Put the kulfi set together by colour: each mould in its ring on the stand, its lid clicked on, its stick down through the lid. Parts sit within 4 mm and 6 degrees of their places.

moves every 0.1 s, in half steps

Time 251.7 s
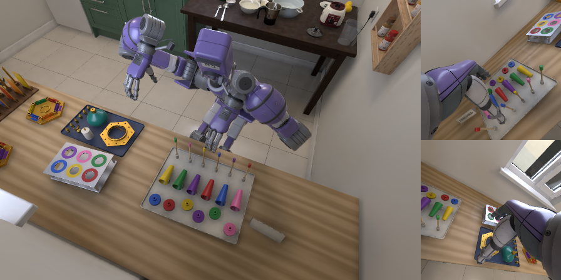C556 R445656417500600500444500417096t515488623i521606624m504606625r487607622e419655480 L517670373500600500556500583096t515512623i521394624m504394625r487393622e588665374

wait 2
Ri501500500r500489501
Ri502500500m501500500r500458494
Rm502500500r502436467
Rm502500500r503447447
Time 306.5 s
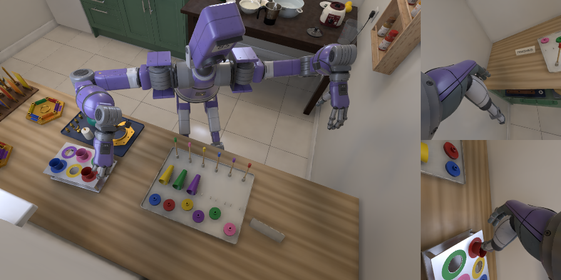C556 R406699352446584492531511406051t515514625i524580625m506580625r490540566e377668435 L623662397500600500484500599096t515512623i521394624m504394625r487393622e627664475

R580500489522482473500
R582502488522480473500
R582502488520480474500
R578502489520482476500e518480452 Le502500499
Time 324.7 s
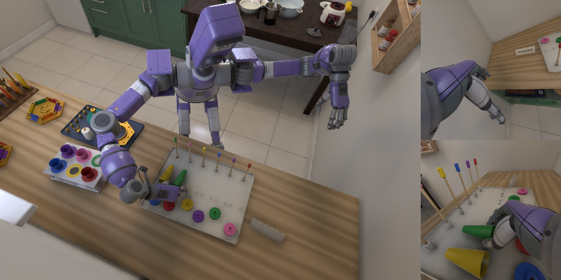C556 R478730348520579558594500467034t515522624i523569625m506571625r490541559e408680388 L623662397500600500484500599096t515512623i521394624m504394625r487393622e627664475

hold
hold
R500474500498502501500r500501498
R500444500496502501500e487468506
R500416500495502503500e488454503
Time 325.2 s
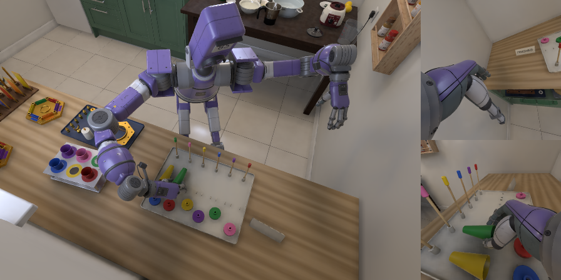C556 R478722348520580556594500466034t515522624i523570625m506572625r490542556e407677388 L623662397500600500484500599096t515512623i521394624m504394625r487393622e627664475

R496398501493502504500e482450511
R483394507488504508500e474448519
R464394514481506513500
R445414519476508517500
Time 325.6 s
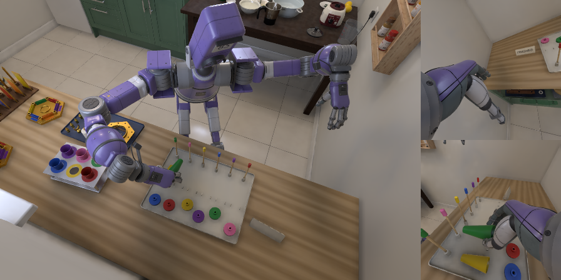C556 R473700349516587546592503462034t515522624i523570625m506572625r490542556e401666393 L623662397500600500484500599096t515512623i521394624m504394625r487393622e627664475

R430438523472508520500
R422460525468508521500
R422478525468510521500
R419484528468510521500
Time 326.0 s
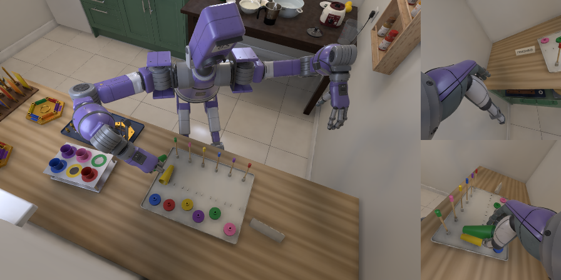C556 R455693354504597523588507454034t515522624i523570625m506572625r490542556e389662407 L623662397500600500484500599096t515512623i521394624m504394625r487393622e627664475

R419488528470508520500
R418490526470508520500
R418490526468510521500
R419492528468510521500
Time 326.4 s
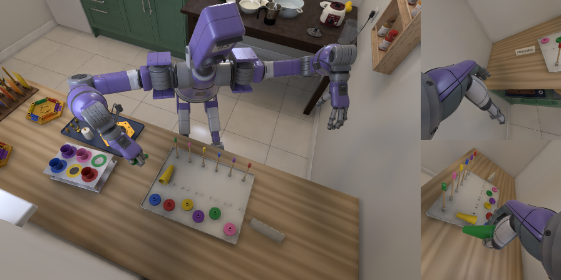C556 R439691358492600503584508447034t515522624i523570625m506572625r490542556e381665424 L623662397500600500484500599096t515512623i521394624m504394625r487393622e627664475

R420492528470510520500
R418492526469510523500
R420492526469510523500e484528581
R418492526468510521500e491536583 Le501502496
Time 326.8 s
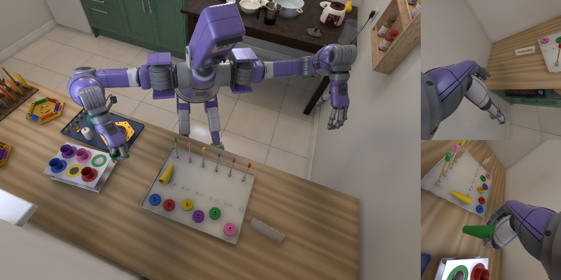C556 R421689363476595481579508439034t515522624i523570625m506572625r490542556e376669442 L623662397500600500484500599096t515512623i521394624m504394625r487393622e627665475

R418492526470508520500e498538585
R420494526470508520500e504536584
R422496525470510520500e510534584
R430500523470510520500e516540581
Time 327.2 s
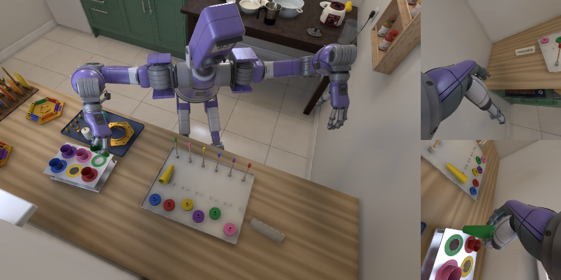C556 R401687368458582460573503431034t515522624i523570625m506572625r490542556e377678460 L623662397500600500484500599096t515512623i521394624m504394625r487393622e627664475

R439504521472510520500
R458514513479508516500
R479518508484504510500e516510545
R493512504491502506500
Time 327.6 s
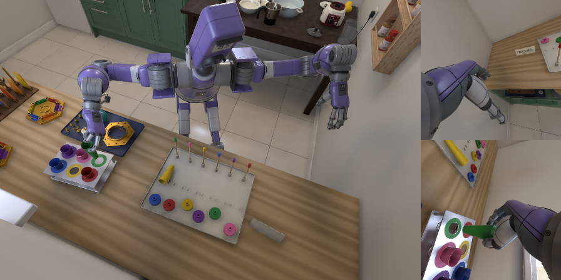C556 R393689370449571451569500428034t515522624i523570625m506572625r490542556e380683473 L623662397500600500484500599096t515512623i521394624m504394625r487393622e627664475

R499504502
hold
hold
R500526500
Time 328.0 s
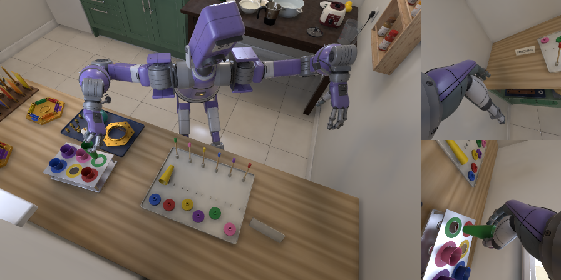C556 R393690370448570451569500428034t515522624i523570625m506572625r490542556e381683475 L623662397500600500484500599096t515512623i521394624m504394625r487393622e627664475

R501552502
R501572502e513514525
R502582501e514522523
R502570499
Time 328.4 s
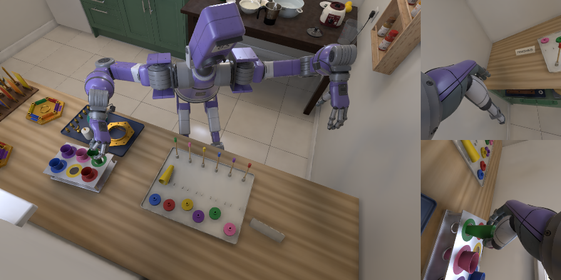C556 R393706371448570451569500427034t515522624i523570625m506572625r490542556e383686480 L623662397500600500484500599096t515512623i521394624m504394625r487393622e627664475

R501554502
R501540502
R500530500
R500518500
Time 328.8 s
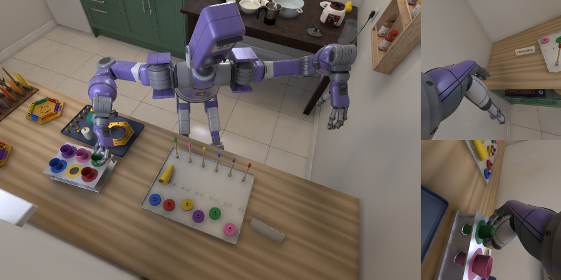C556 R393713371448570451569500428034t515522624i523570625m506572625r490542556e385687482 L623662397500600500484500599096t515512623i521394624m504394625r487393622e627664475

hold
hold
hold
Rt500507499i500497499m500496499
Rt501500500i500499500m500499500
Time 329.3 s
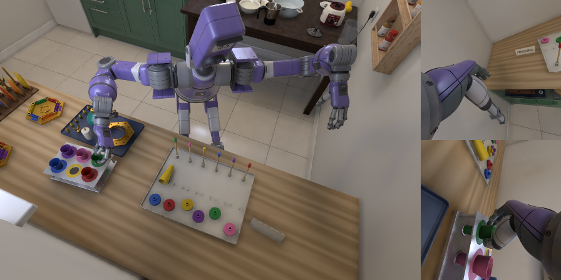C556 R394713371448570450569500428034t514521624i523570625m506572625r490542556e385687482 L623662397500600500484500599096t515512623i521394624m504394625r487393622e627664475

Rt500499500i500501500m500501500
Rt500499500i500502500m500502500
Rt500498500i500503500m500503500
Rt500497500i500503500m500503500
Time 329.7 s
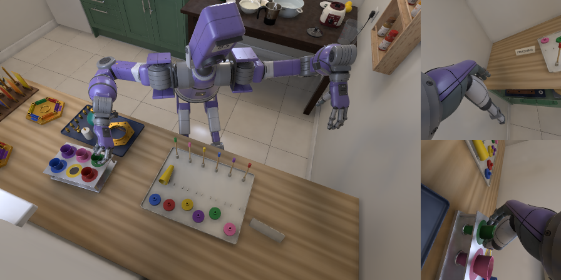C556 R393714371448570451569500427038t514520624i523572625m506574626r490542556e385687482 L623662397500600500484500599096t515512623i521394624m504394625r487393622e627664475

Rt501494500i500508500m500506500r500499504
Rr500499505
Rr500499506
Rr500499506
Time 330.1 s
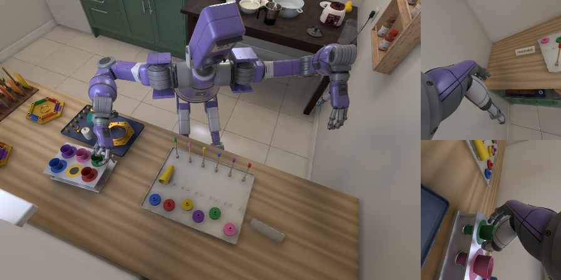C556 R393714371448570451569500427050t515514624i523579625m506580626r490541562e385687482 L623662397500600500484500599096t515512623i521394624m504394625r487393622e627664475

hold
hold
Rr500500502
Rr500500501
R502486501501500498500e499500496
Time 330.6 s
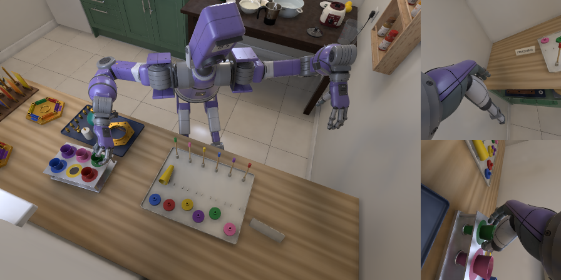C556 R393714371448570451569500427051t515514624i523579625m506580626r490540566e385687482 L623662397500600500484500599096t515512623i521394624m504394625r487393622e627664475

R508460506507498494500e494494491
R522442506514496490500
R538440502523494486500
R552448494528492482500
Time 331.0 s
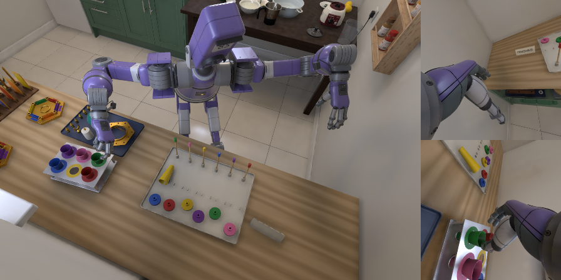C556 R400702372456580458572503430051t515514624i523579625m506580626r490540566e381683476 L623662397500600500484500599096t515512623i521394624m504394625r487393622e627664475

R560468486532490479500
R561488479532490479500e477472409
R562498477532490479500
R564500475532490479500
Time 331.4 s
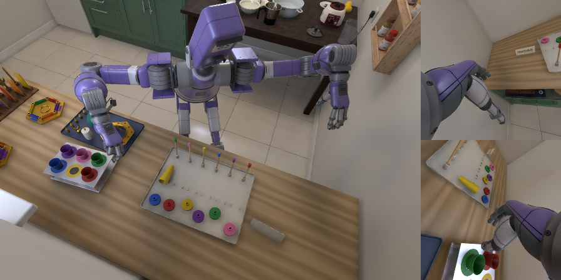C556 R414700369472593476577508437051t515514624i523579625m506580626r490540566e376676458 L623662397500600500484500599096t515512623i521394624m504394625r487393622e627664475

R562502475532490479500
R562502475532490479500
R560504476530490480500
R564504475532490479500
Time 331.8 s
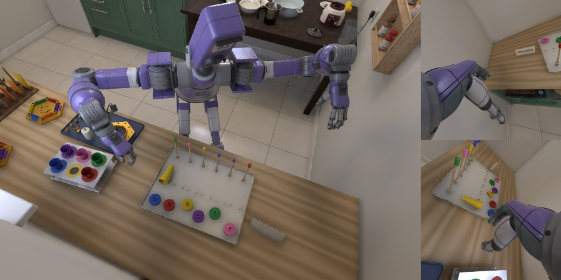C556 R426701365486599495583509444051t515514624i523579625m506580626r490540566e376670440 L623662397500600500484500599096t515512623i521394624m504394625r487393622e627664475

R564504475532492479500
R562504475529492478500
R562504475529490478500
R562504475530490480500
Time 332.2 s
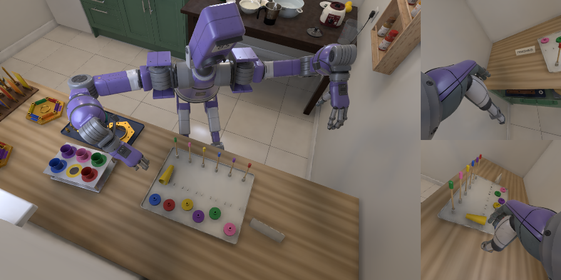C556 R442701360503598521588507453051t515514624i523579625m506580626r490540566e381666423 L623662397500600500484500599096t515512623i521394624m504394625r487393622e627664475

R564506475532490479500e533488423
R562510475532490479500e537490428
R562514475532490479500
R556526477530492480500
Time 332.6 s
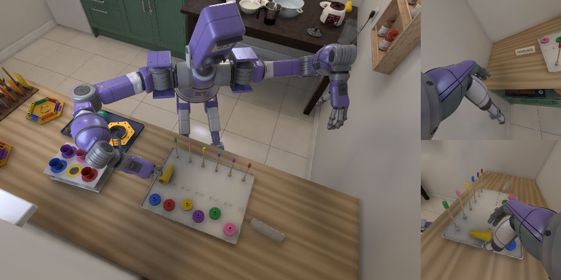C556 R456704355515588544592504462051t515514624i523579625m506580626r490540566e389664407 L623662397500600500484500599096t515512623i521394624m504394625r487393622e627664475

R549540481528492480500
R536550486523494484500
R519552493516496490500
R505538497507498496500
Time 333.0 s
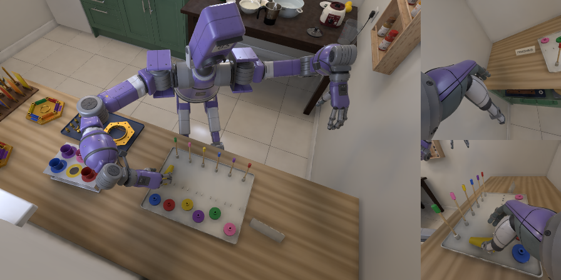C556 R462713353521579558594500466051t515514624i523579625m506580626r490540566e396670397 L623662397500600500484500599096t515512623i521394624m504394625r487393622e627664475

R500520500
R500504500
hold
hold
R500518500t500503500i500499500m500498500
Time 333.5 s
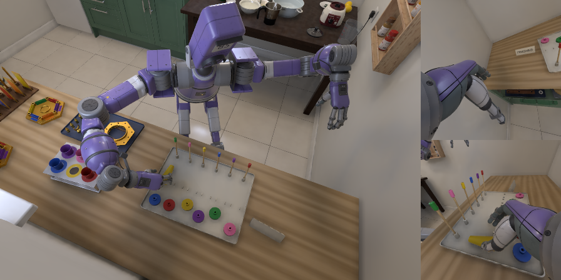C556 R462715353521579558594500466051t515514624i523579625m506580626r490540566e397671397 L623662397500600500484500599096t515512623i521394624m504394625r487393622e627664475

R500538500t500508499i500497500m500496499r500500499e503508497
R500554500t500503500i500499500m500498500r499500500e505510495
R500558500t500499500r500500501
R500548500m500501500r500500501
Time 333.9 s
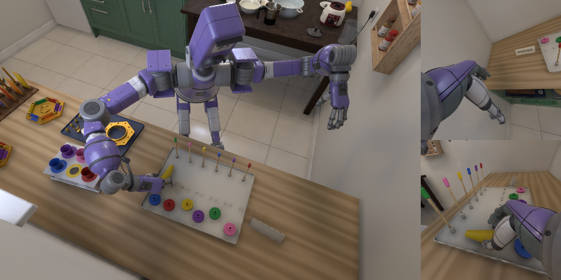C556 R462725353521579558594500466045t515518624i523578625m506577625r490540566e398674396 L623662397500600500484500599096t515512623i521394624m504394625r487393622e627665475

R500534500
R500518500
hold
hold
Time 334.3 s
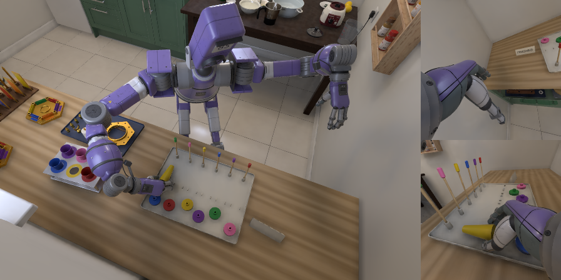C556 R462730353521579558594500466048t515515624i523578625m506578625r490540566e398676395 L623662397500600500484500599096t515512623i521394624m504394625r487393622e627665475

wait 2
Rt500503500i500497500m500498500
Rt500505500i500495500m500495500
Rt500505500
Rt500505500i500495500m500495500
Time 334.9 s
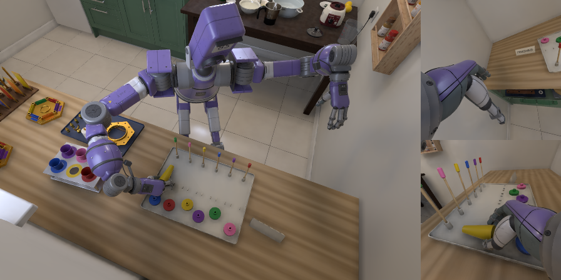C556 R462730353521579558594500466039t515520624i523574625m506574625r490540566e398676395 L623662397500600500484500599096t515512623i521394624m504394625r487393622e627665475

Rt500504500i500495500m500495500
Rt500499500i500495500m500500501
Ri500495500m500501500
Rt500504499i500499499m500498499
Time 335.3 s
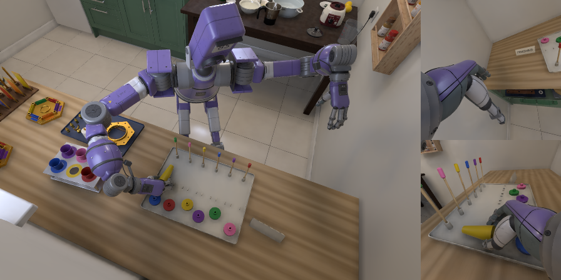C556 R462730353521579558594500466038t515519625i524570626m506573626r490540566e398676396 L623662397500600500484500599096t515512623i521394624m504394625r487393622e627665475

Rt501511498i500498499m500495498r500500498
Rt501515497i500497499m500494498r500500497
Rt501512498i499496499
Ri499495499r500500497
R500502500m500494498r500500497
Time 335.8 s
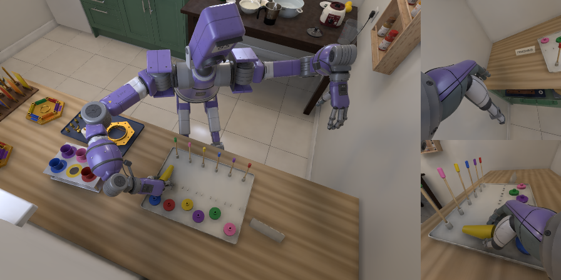C556 R462730353521579558594500466034t515522624i523570625m506572625r490540563e398676396 L623662397500600500484500599096t515512623i521394624m504394625r487393622e627665475

hold
Rt500511498r500500497
Rt500512498
Ri500494499m499494499r500501497
Rr500501497
hold
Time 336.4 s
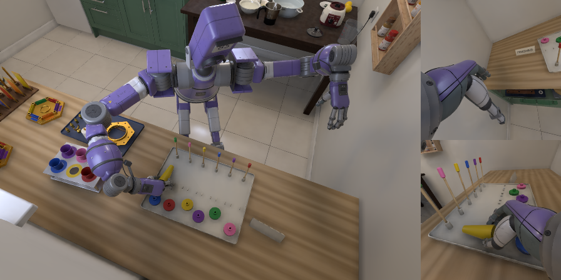C556 R462730353521579558594500466034t516522624i524570625m506572625r490541557e398676395 L623662397500600500484500599096t515512623i521394624m504394625r487393622e627665475

R500496500
R501474502498502501500m500493498r500501499
R501446502499504502500
R498418501498506507500
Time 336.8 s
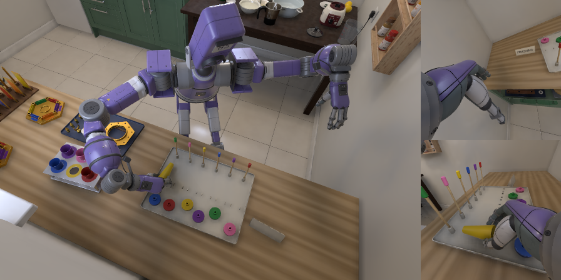C556 R463724354521579557594501465034t515522624i524569625m506572625r490542556e397674397 L623662397500600500484500599096t515512623i521394624m504394625r487393622e627665475

R496402501496506509500e486454516
R485394506492512515500
R472400512489516520500
R460424515488520524500
